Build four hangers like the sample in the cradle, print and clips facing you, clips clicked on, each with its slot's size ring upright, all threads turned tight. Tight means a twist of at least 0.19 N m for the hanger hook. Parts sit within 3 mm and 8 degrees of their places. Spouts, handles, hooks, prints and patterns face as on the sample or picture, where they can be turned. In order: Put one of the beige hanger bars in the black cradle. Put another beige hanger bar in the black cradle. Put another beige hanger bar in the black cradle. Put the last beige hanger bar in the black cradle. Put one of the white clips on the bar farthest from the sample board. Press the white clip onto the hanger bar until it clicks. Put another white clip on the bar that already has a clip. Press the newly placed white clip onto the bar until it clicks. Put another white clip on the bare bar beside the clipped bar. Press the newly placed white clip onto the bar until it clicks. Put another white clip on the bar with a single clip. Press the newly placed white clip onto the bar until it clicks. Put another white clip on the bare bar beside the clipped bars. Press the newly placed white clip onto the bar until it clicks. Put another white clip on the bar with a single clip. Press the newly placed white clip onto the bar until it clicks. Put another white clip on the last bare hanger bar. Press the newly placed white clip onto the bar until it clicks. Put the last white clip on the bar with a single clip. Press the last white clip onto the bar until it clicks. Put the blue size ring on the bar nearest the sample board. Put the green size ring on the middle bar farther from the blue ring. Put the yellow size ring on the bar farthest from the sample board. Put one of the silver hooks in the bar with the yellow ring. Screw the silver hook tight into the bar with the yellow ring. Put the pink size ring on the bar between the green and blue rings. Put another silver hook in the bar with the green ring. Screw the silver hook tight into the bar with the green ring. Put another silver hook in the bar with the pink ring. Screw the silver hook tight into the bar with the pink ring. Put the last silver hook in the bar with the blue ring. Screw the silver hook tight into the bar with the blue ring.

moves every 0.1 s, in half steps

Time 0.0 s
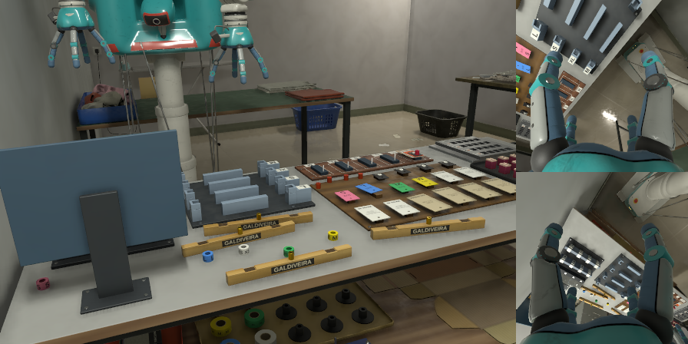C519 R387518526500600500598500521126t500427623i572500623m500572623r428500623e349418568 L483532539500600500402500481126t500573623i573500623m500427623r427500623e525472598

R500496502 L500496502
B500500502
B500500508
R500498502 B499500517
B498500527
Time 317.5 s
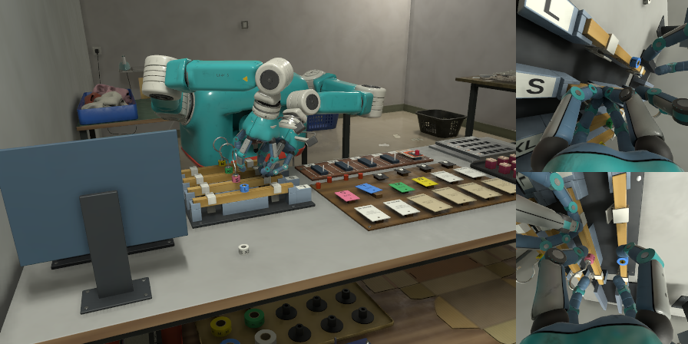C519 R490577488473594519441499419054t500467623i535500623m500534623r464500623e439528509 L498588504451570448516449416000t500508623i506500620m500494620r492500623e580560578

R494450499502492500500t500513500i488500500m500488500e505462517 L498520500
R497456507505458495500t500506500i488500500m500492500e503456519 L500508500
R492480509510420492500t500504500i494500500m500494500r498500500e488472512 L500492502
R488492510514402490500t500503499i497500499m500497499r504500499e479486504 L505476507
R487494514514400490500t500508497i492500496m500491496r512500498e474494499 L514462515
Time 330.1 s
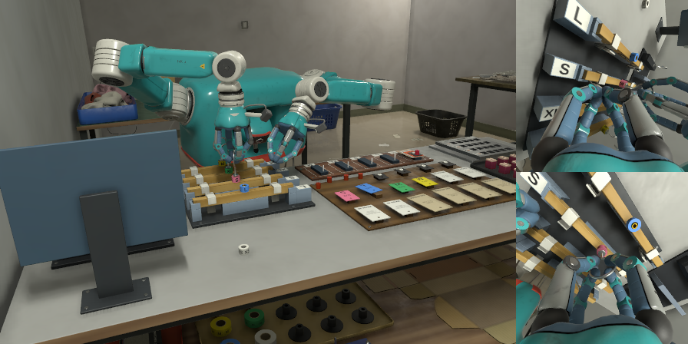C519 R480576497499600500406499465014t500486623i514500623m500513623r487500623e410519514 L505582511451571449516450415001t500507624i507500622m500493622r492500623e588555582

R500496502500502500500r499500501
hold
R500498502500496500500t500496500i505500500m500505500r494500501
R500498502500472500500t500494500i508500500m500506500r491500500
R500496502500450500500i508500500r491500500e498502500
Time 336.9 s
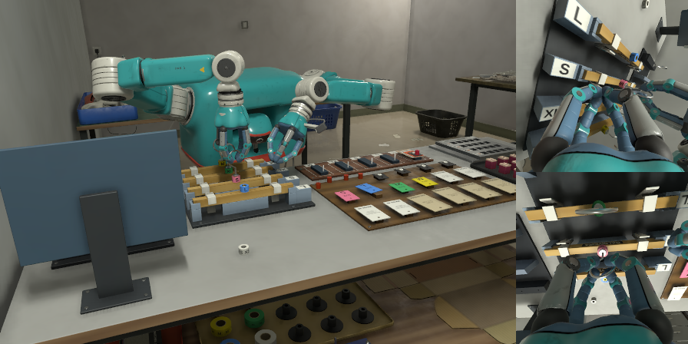C519 R480576497500600500586500448014t500486623i514500624m500514623r486500623e409528510 L505582511451571449516450415001t500507624i507500622m500493622r492500623e588555582

R500498502500508500500i502500500e502494502
R500498502500514500500e502494502
hold
hold
hold
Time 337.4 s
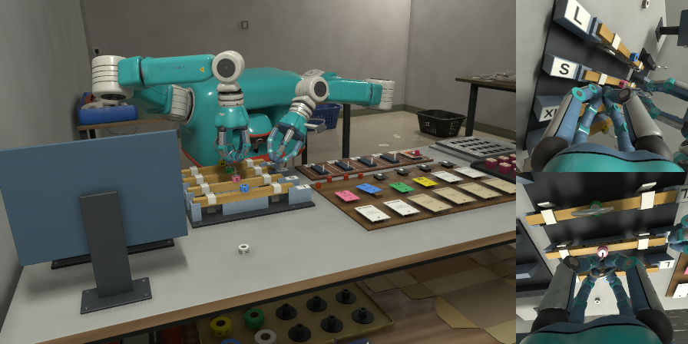C519 R480576497499600500582501443014t500486623i514500623m500514623r486500623e409527511 L505582511451571449516450415001t500507624i507500622m500493622r492500623e588555582

R500496502500508500500r501500499
R500496502500514500500
hold
hold
R502498502500502500500r502500500
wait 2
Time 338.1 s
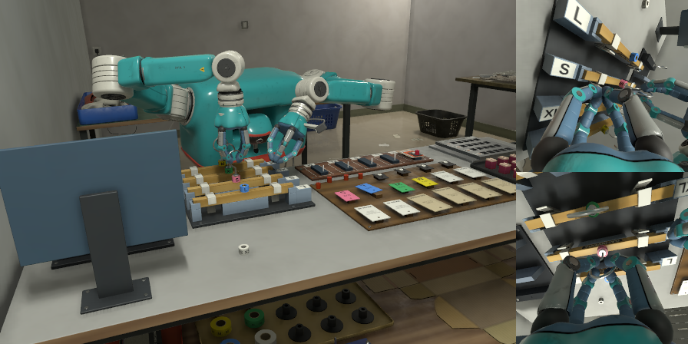C519 R480576497499600500579501438014t500486623i514500623m500514623r486500624e409527511 L505582511451571449516450415001t500507624i507500622m500493622r492500623e588555582

R500496502500506500500
R500498502498510500500r502500499
hold
hold
R500496502500506500500
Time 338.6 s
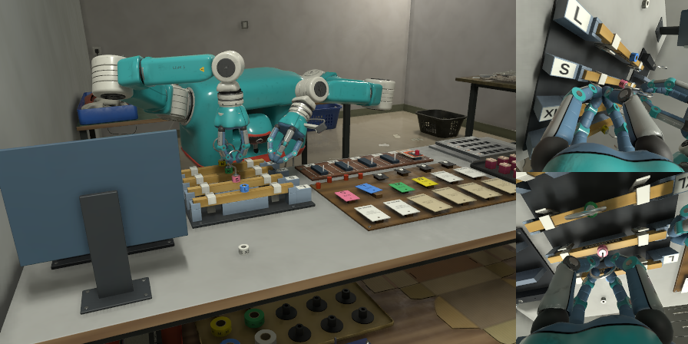C519 R480576497500600500576500435014t500486623i514500623m500514623r486500623e409527511 L505582511451571449516450415001t500507624i507500622m500493622r492500623e588555582

R500496502500510500500
hold
hold
R502498502500506500500
R502498502500510500500i501500501
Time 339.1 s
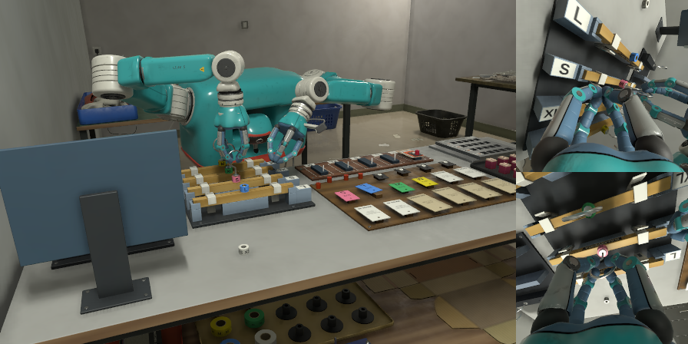C519 R480576497500600500572500431014t500486623i514500623m500514623r486500623e409527511 L505582511451571449516450415001t500507624i507500622m500493622r492500623e588555582

R500498502500508500500r502500499
hold
hold
R500496502500506500500
R500496502500510500500
hold
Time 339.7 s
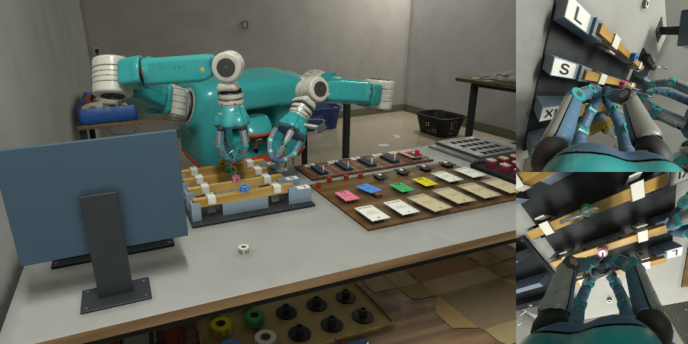C519 R480576497500600500569500428014t500486623i514500624m500514623r486500623e409527511 L505582511451571449516450415001t500507624i507500622m500493622r492500623e588555582

hold
R500498502500506500500
R500498502500510500500
hold
hold
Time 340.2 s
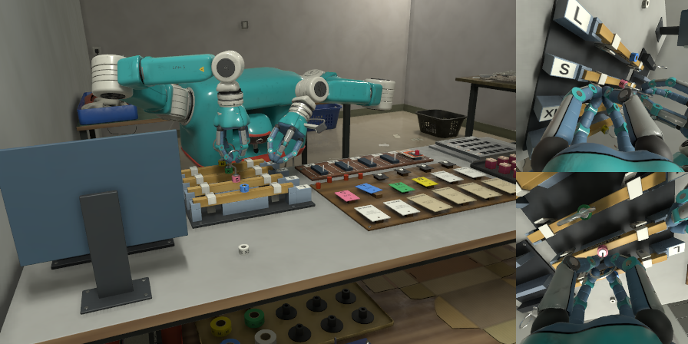C519 R480576497500600500566500425014t500486623i514500624m500514623r486500623e409527511 L505582511451571449516450415001t500507624i507500622m500493622r492500623e588555582

R502498502500508500500i501500500
R502498502500510500500
R500496502500508500500
Ri502500500r502500498
hold
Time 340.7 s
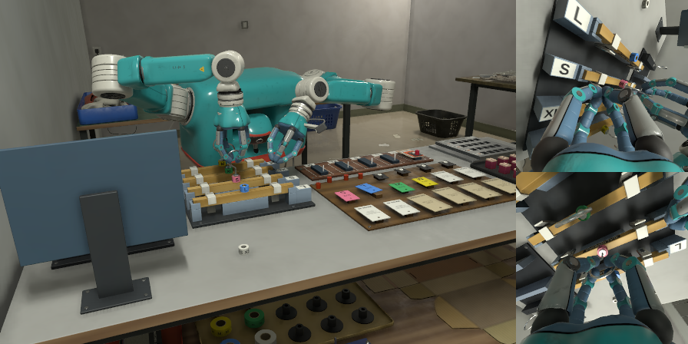C519 R480576497500600500563500422014t500486623i514500623m500514623r486500623e409526511 L505582511451571449516450415001t500507624i507500622m500493622r492500623e588555582

hold
Rr502500499
R500498502500504500500
R500498502500508500500
R500496502500510500500i502500501r503500500
hold
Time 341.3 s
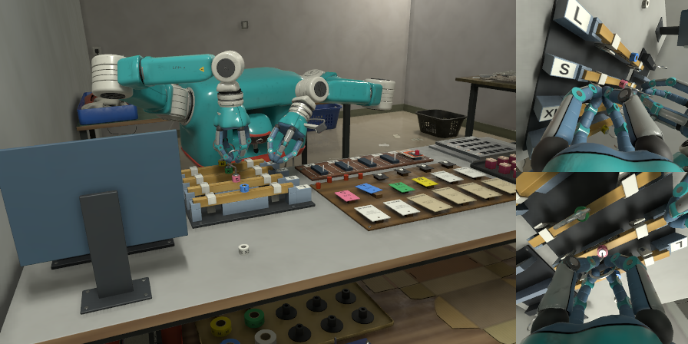C519 R480576497500600500560500420014t500486623i514500623m500514623r486500623e409526511 L505582511451571449516450415001t500507624i507500622m500493622r492500623e588555582

hold
R500498502500506500500
R502498502500510500500i501500501
hold
Rr502500499
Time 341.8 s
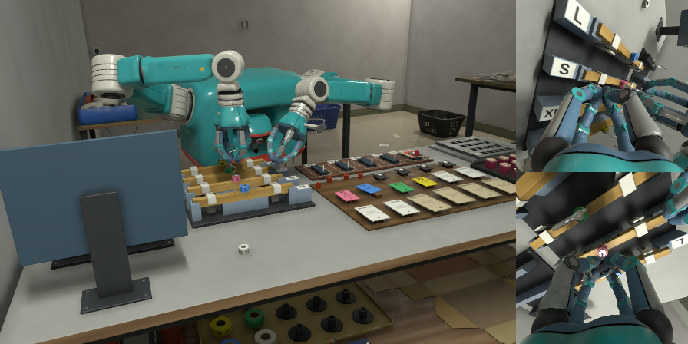C519 R480576497500600500558500418014t500486623i514500623m500514623r486500623e409526511 L505582511451571449516450415001t500507624i507500622m500493622r492500623e588555582

R500498502
hold
R500498502500500500500t500495500i506500501m500505500r498500499 L500496500
R500498502500466502500t500494500i509500500m500506500r495500499e502498500 L505496487
R500496502500434502500i510500500r494500499 L509498471
R500494500500436500500i509500501r493500500 L513498462
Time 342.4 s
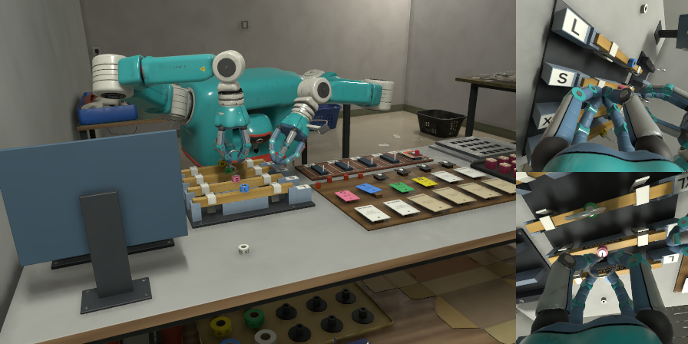C519 R480575497499600500576500435024t500481623i520500623m500518623r483500622e409526511 L506582507451571449516450415001t500507624i507500622m500493622r492500623e587556581

R500490500500454500500i502500500r497500501 L514498458
R500472502500478500500i498500500 L516496458
R500452502t500501500i496500500m500499500r501500501 L516496460
R496434499t500503499i495500498m500495498r503500499 L513496466
R487430492t500501500i498500500m500499500r501500500 L509498473
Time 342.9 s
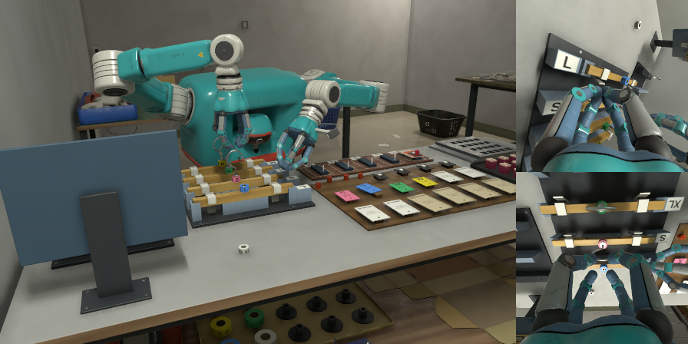C519 R480565497500600500588500453022t500482622i519500622m500517622r481500623e410525511 L510582496451571449516450415001t500507624i507500622m500493622r492500623e582556579

R461452470500500500500e479486512 L505498485
R433478445m500502501e459498513
R412502427e447514510 L498496500
R403514421500498500500e447520510
R401520418e451522511
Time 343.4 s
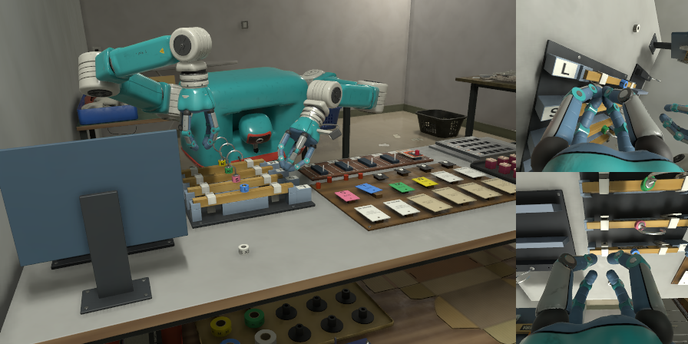C519 R460563480500600500589500453023t500482623i519500623m500518623r481500623e399525515 L511582494451571449516450415001t500507624i507500622m500493622r492500623e581556578

R400520416e462520509
R401518418
R401520418
R402520416500498500500
R402520416
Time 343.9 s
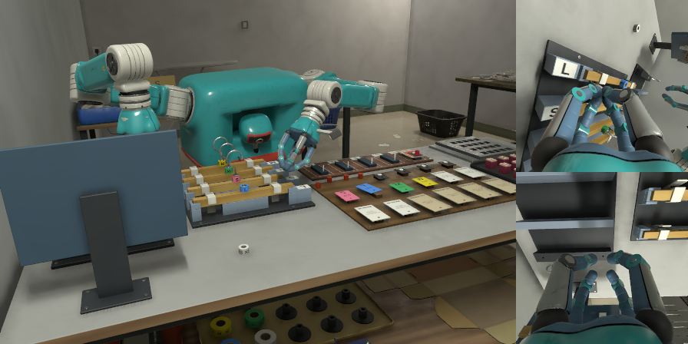C519 R436568459500600501589500454024t500482623i519500623m500519623r481500623e393531515 L511582494451571449516450415001t500507624i507500622m500493622r492500623e581556578

R405518421
R412516427
R428516442
R447518458498498502500
R470514476
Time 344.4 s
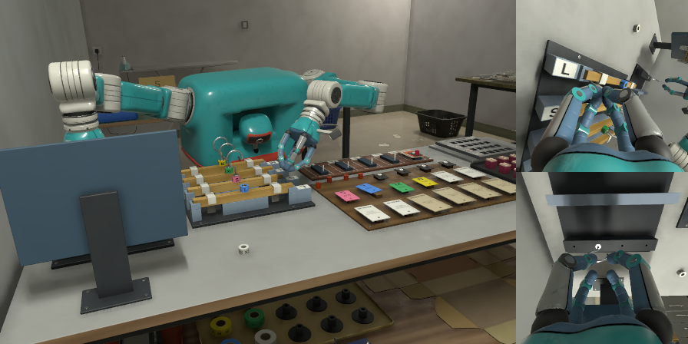C519 R415575441501600501589500455024t500482623i519500623m500519623r481500623e400535511 L511582494451571449516450415001t500507624i507500622m500493622r492500623e581556578

R488510490
hold
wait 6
R500496502
hold
hold
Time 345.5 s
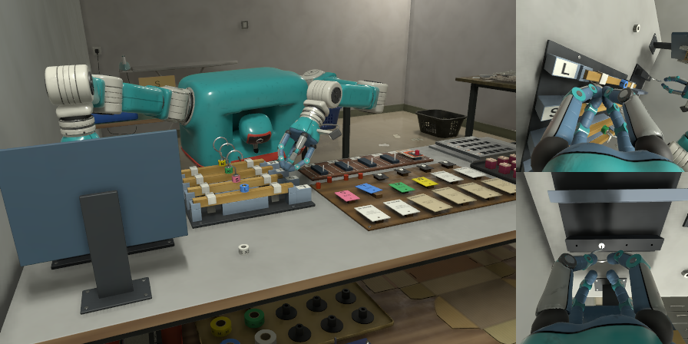C519 R414576440500600500589500455024t500482623i519500623m500519623r481500623e401536510 L511582494451571449516450415001t500507624i507500622m500493622r492500623e581556578

R498512502e496500499
R498528502500500498500e489506502
R498542502
R500548502
R500546502
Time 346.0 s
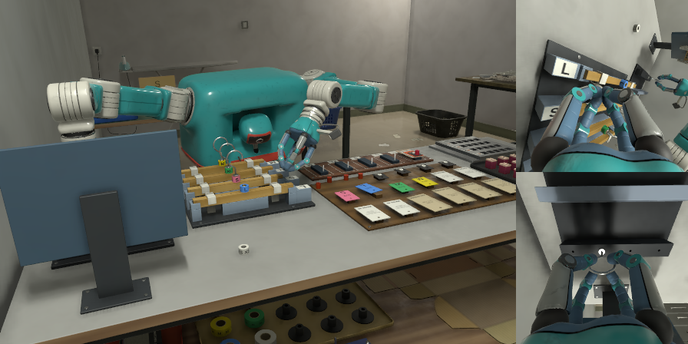C519 R414584440501600501589500455024t500482623i519500623m500519623r481500623e398539510 L511582494451571449516450415001t500507624i507500622m500493622r492500623e581556578

R500540502
R500528502
R500520502t500504500i496500500m500496500r504500500
R500510500i495500500m500495500
Rt500504500i495500500m500495500r505500500
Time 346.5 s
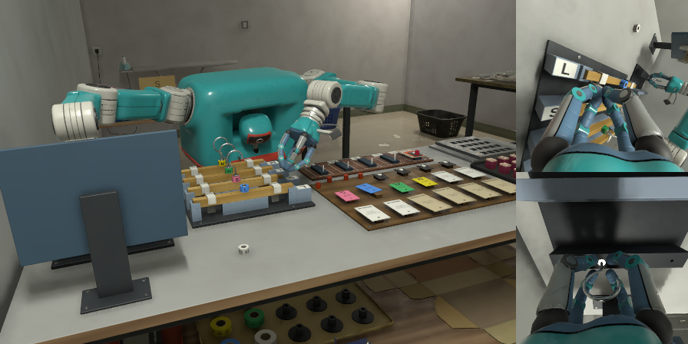C519 R414592440501600501589499455018t500485623i516500623m500516623r483500623e396542510 L511582494451571449516450415001t500507624i507500622m500493622r492500623e581556578

R500498502t500504500i494500500m500495500r505500500
Rt500504500i494500500m500495500r505500500
Rt500504500i494500500m500495500r505500500
Rt500504500i494500500m500494500r505500500
Rt500504501i494500500m500494500r505500500
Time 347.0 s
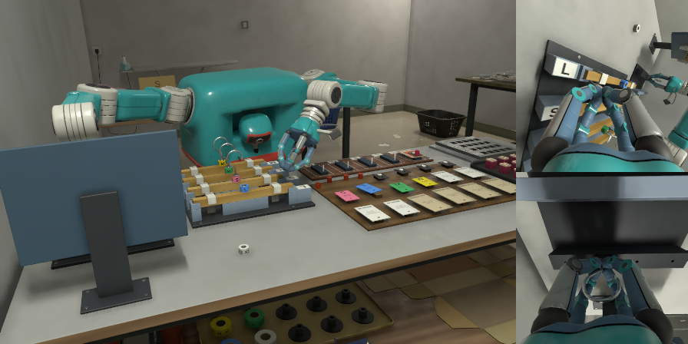C519 R414592440501600501589499455006t500490623i509500624m500509624r490500623e396542510 L511582494451571449516450415001t500507624i507500622m500493622r492500623e581556578

Rt500505500i494500499m500494499r506500499
Rt500505500r506500500
R500494500t500504497i493500496m500493496r506500497
R500484502t500508494i486500491m500486491r513500491
R502470502t500513491i479500486m500479486r520500486
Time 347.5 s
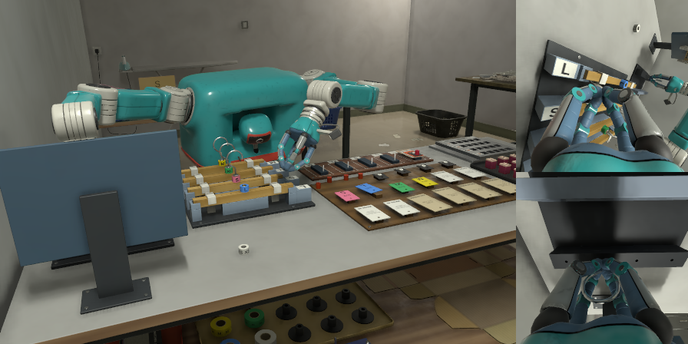C519 R414591440501600501589499455000t500493623i505500624m500506623r493500624e397542510 L511582494451571449516450415001t500507624i507500622m500493622r492500623e581556578

R512454510t500513491i480500486r520500486
R533446520500504500500t500513492m500481487
R564456536500508500500i481500487
R590470551500510500500e489474514
R604480562498512500500
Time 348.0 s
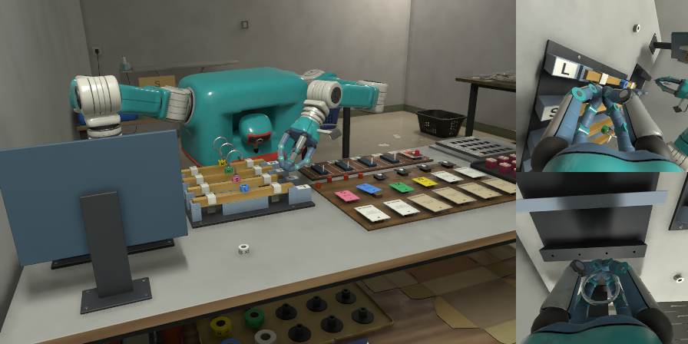C519 R427581447501600500587500451000t500494623i504500623m500505623r493500623e395536512 L511582494451571449516450415001t500507624i507500622m500493622r492500623e581556578

R608482565498512500500
R610484563500512498500
R610484563500512498500
R612484564500514500500e538484491
R610482563500514500500e547480490
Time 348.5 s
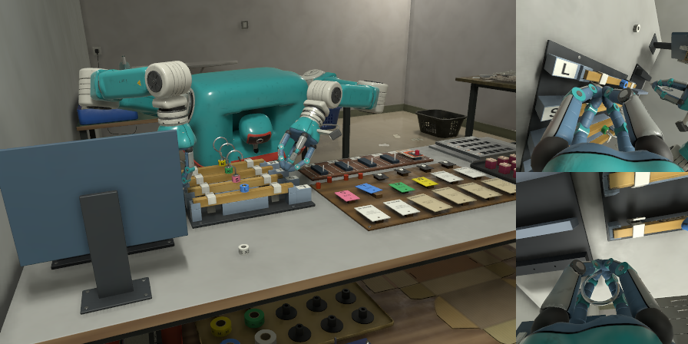C519 R456577464501600499581499441000t500494623i504500623m500505623r493500623e401532511 L511582494451571449516450415001t500507624i507500622m500493622r492500623e581556578

R610482563500512498500
R607486561500512498500
R596494555500510500500
R579502547500508500500
R549516532i482500488m499482487r521500485
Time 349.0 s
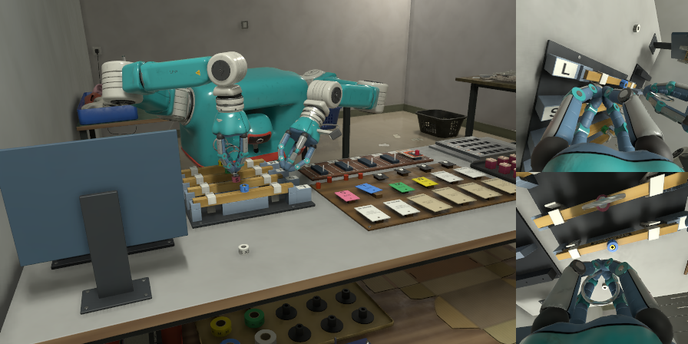C519 R481575478500600499575499434000t500494623i504500623m500505623r493500623e416530508 L511582494451571449516450415001t500507624i507500622m500493622r492500623e581556578

R524524515m499482487
R507520505m499482488
Rm499482488
R498500502m499482488
Rm499482488
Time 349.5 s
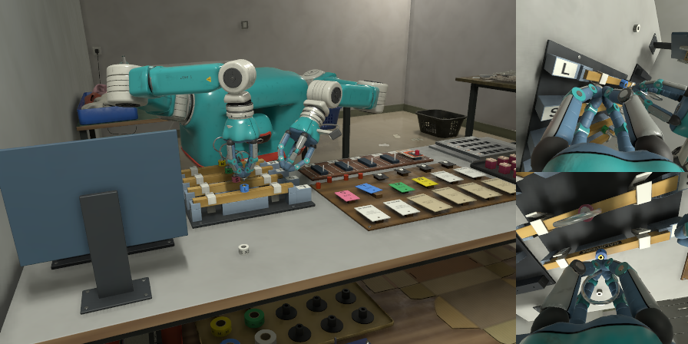C519 R486580481501600499574499433000t500494623i504500623m500505623r493500623e418532507 L511582494451571449516450415001t500507624i507500622m500493622r492500623e581556578

Rm499482488
Rm498482488
Rm498482488
R500502502500500502500m498482488
R500506502499500506500m498482488e510496500
R500510502t499512492m498482488e508498500
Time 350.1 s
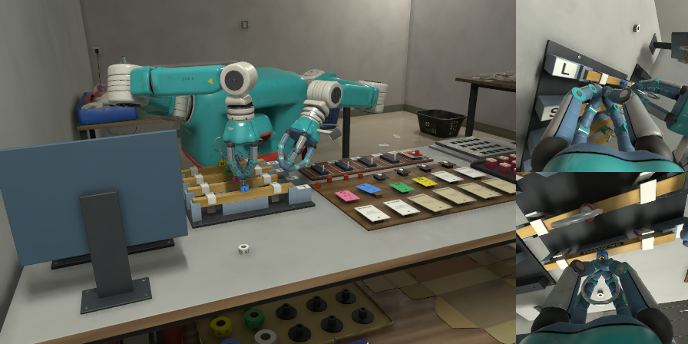C519 R486581481498600498574500433000t500494623i504500623m500505623r493500623e418531507 L511582494451571449516450415001t500507624i507500622m500493622r492500623e581556578

R500508502t499512492m498482488e502498500
R498508502t499512492m498482488e498502500
R500502502t499512492m498482488r521499485e500506498
R500500502t499512492m498482488r521499485e500506498
Rt499512492m498482488r521499485e500500500
